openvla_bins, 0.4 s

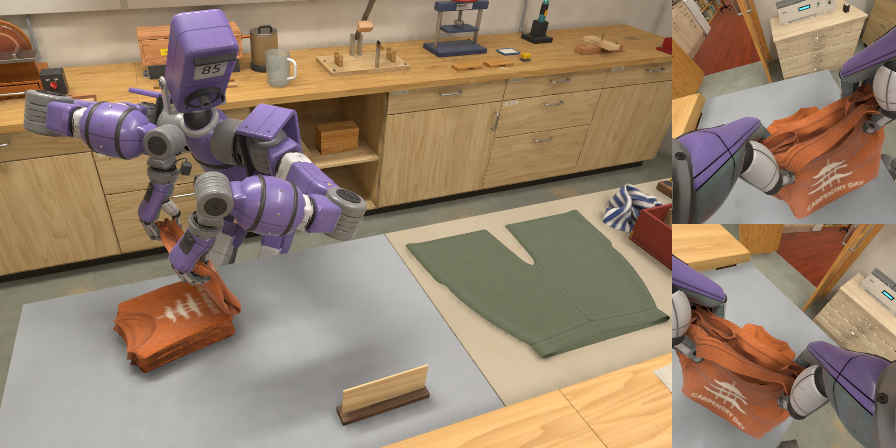R -373 25 1157, 33 67 67, -76 61 -23, 2, tips 12 42 122, 20 58 125, 5 60 125, -13 54 122. L -292 97 1076, 14 51 85, 78 -58 22, 1, tips 18 -39 124, 22 -56 126, 3 -54 125, -13 -48 122. Base. Camera 1721, 2 -81 -58

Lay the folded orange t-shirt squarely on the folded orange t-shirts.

111 143 124 136 136 116 0 128 128 128 128 128 128 128 128 128 128 128 128 112 141 124 137 137 116 0 128 128 128 128 128 128 128 128 128 128 128 128 128 128 128
